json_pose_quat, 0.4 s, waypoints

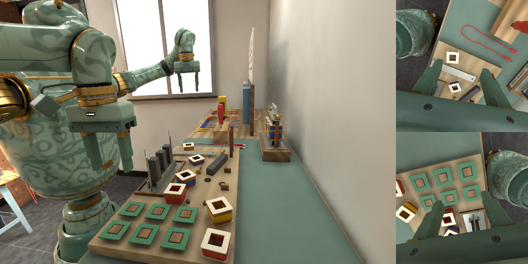R 410 -270 189, 0 0 -100, -100 -1 0, 60. L 419 291 286, 1 0 -100, 98 21 1, 60. Base. Camera 665 -562 348, -24 93 -29, 97 23 -7
{"right": {"position": [0.410, -0.270, 0.189], "rotation": [0.000, -0.710, 0.705, 0.002], "gripper": 0.060}, "left": {"position": [0.419, 0.291, 0.286], "rotation": [0.004, 0.627, 0.779, 0.001], "gripper": 0.060}, "base": [0.000, 0.000, 0.000]}

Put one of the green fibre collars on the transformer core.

{"right": {"position": [0.389, -0.279, 0.070], "rotation": [0.004, -0.709, 0.705, 0.002], "gripper": 0.057}, "left": {"rotation": [0.003, 0.562, 0.827, 0.001]}}
